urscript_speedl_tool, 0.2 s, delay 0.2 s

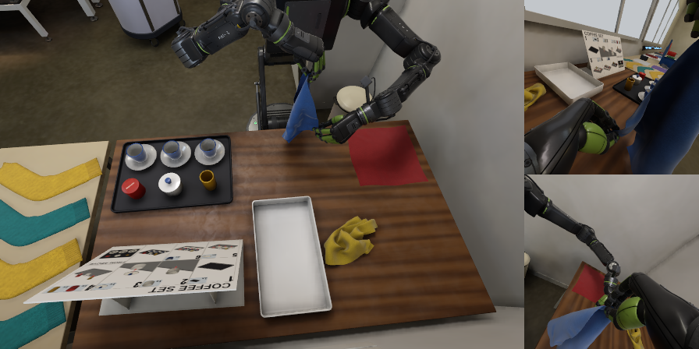R 137 474 559, 20 98 -2, 97 -21 -10, 0, tips 16 43 123, 21 55 126, 4 52 124, -12 49 122, -28 51 109. L 197 663 506, -65 65 39, 51 -1 86, 0, tips 15 -43 123, 22 -54 126, 4 -50 124, -13 -47 122, -28 -49 110. Base. Camera 802, 1 90 44, 100 -1 0

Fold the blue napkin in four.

speedl(in_tool([-0.002, -0.001, 0.010, 0.06, -0.01, -0.05]), a=5) # right
rq_move(255) # right
set_thumb([0.000, 0.000, 0.000]) # right
set_index([0.000, 0.000, 0.000]) # right
set_middle([0.000, 0.000, 0.000]) # right
set_ring([0.000, 0.000, 0.000]) # right
set_little([0.000, 0.000, 0.000]) # right
speedl(in_tool([-0.020, -0.015, -0.077, -0.04, -0.37, 0.06]), a=5) # left
rq_move(255) # left
set_thumb([0.000, 0.000, 0.000]) # left
set_index([0.000, 0.000, 0.000]) # left
set_middle([0.000, 0.000, 0.000]) # left
set_ring([0.000, 0.000, 0.000]) # left
set_little([0.000, 0.000, 0.000]) # left
set_base([0.000, 0.000, 0.00])
